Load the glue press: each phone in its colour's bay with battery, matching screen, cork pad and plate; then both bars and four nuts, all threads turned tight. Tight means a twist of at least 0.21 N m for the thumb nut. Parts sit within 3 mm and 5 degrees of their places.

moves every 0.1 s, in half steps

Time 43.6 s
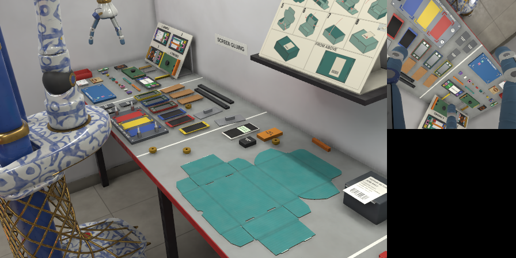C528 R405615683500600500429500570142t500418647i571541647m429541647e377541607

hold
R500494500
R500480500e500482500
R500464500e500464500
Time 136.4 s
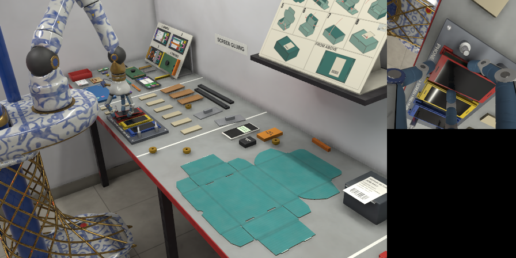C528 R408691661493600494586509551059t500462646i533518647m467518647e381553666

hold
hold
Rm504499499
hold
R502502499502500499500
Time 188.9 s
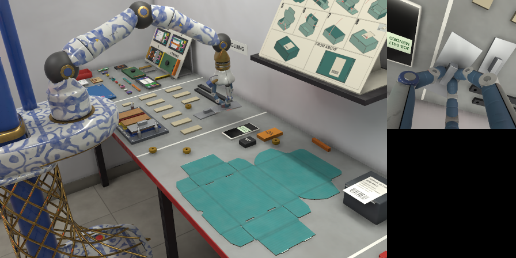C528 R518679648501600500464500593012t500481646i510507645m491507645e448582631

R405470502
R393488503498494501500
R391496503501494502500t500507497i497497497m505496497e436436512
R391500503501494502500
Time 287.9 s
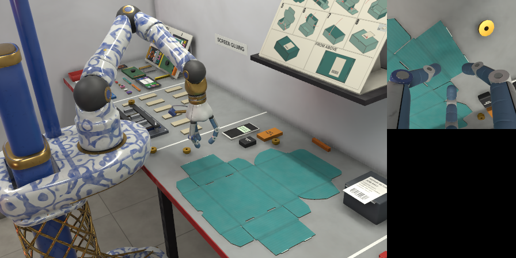C528 R495679568503600499556499583040t500472646i524514646m476514646e439586620

Re497630546
Re500638534
Re505644519
Re511642502
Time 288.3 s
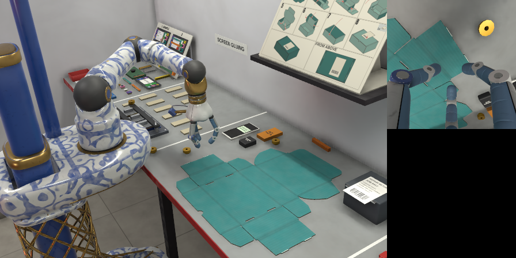C528 R496679568504600499556499583040t500472646i524514646m476514646e439616628

Re515638488
Re517624477
Re513572483
R499502498
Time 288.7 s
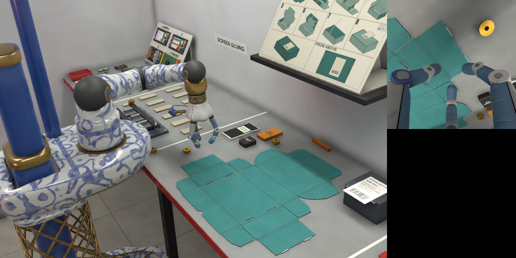C528 R496679568504600499556499583040t500472646i524514646m476514646e441641625

hold
hold
hold
R522500507501490502500e511470502
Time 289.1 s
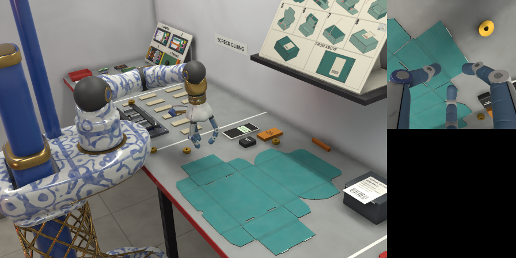C528 R495679568503600499556499583040t500472646i524514646m476514646e441641625

R548502515499476503500e517442507
R568506522499460503500e527422503
R578506527499444503500e533436497
R583504530500434500500e538468488
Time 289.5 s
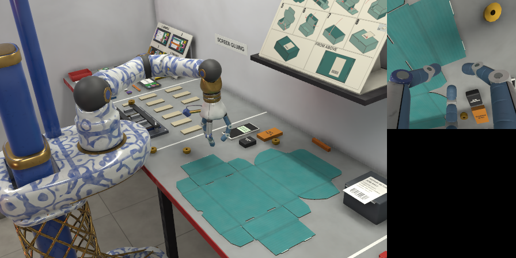C528 R509680572501600499529501596040t500472646i524514646m476514646e447627625

R583506530501430497500e539488484
R578506527504432488500e533500484
R573506525511438477500e523504487
R562506520513450470500
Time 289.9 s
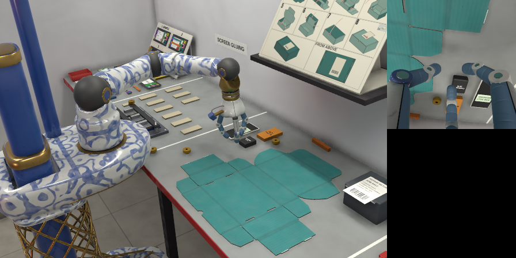C528 R526682579508600505480497598040t500472646i524514646m476514646e455626621

R552504515513464466500
R546504515513472466500e499524498
R544504516513478466500
R547506517515488465500
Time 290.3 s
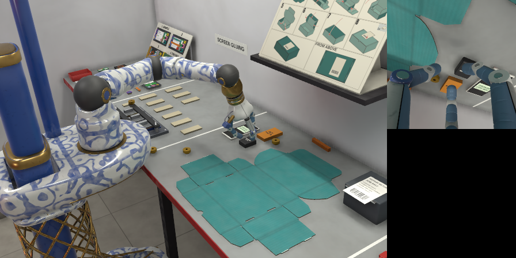C528 R538683583529594518457496590040t500472646i524514646m476514646e456629621

R548506517518496468500
R555506523517500470500e503514497
R566508529516502473500e508520493
R570510536
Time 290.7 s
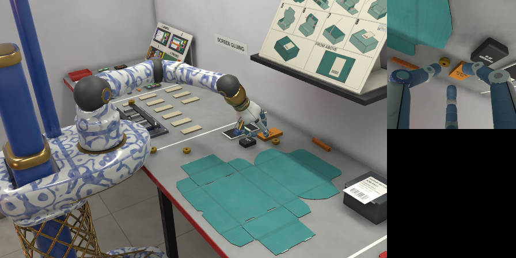C528 R549684587546584528454495589040t500472646i524514646m476514646e457631620

R572510540501500497500
R557518535495500508500
R539524524491502516500
R519516510491502512500
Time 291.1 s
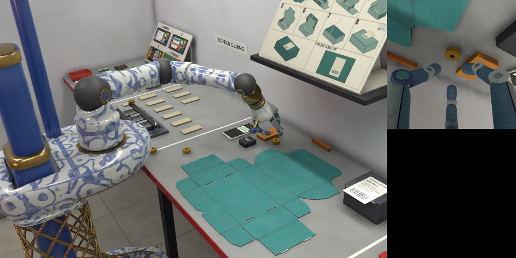C528 R563688595543586527455495589040t500472646i524514646m476514646e464631615

R505504502
hold
hold
Re498508501
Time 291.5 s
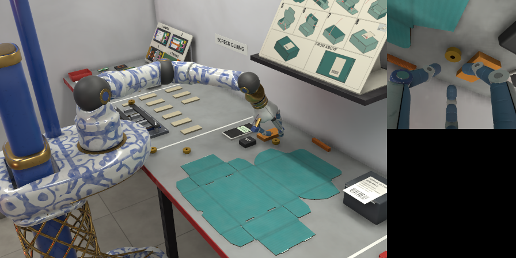C528 R564689596542587525455496589040t500472646i524514646m476514646e465631615

Re499528496
Re499544492
Re498554488
Re498542490
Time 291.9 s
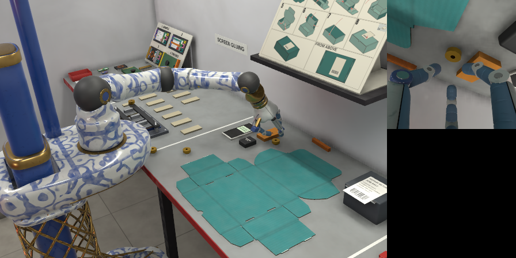C528 R563688596542588525456496589040t500472646i524514646m476514646e464639613

hold
hold
hold
R501514491495498510500e514486493
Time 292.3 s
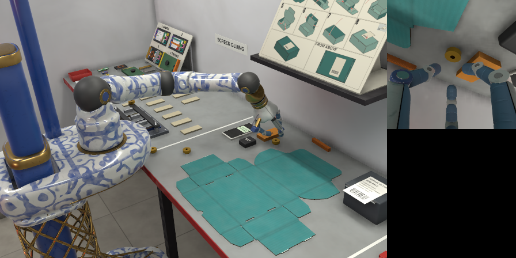C528 R564689596542587525455496589040t500472646i524514646m476514646e464642613

R502526487488498521500e527474486
R502528489484500525500
R502522493482500528500
R501516497483500530500
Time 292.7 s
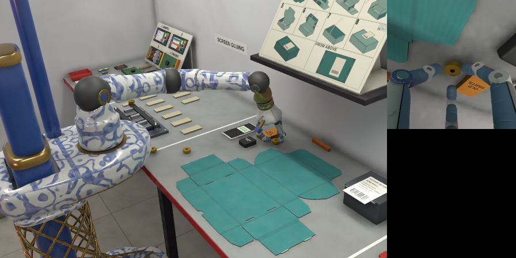C528 R563695593525596515455497589040t500472646i524514646m476514646e471638608

R502512499481500530500
R502508499481500530500
R504506499484500527500
R502504499491500516500
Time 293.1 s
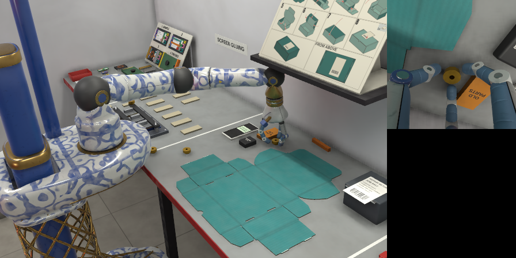C528 R563697593502600502456500590040t500472646i524514646m476514646e481634598

hold
hold
Rt500502500i498499500m502499500
Rt500508500i493496500m507496500
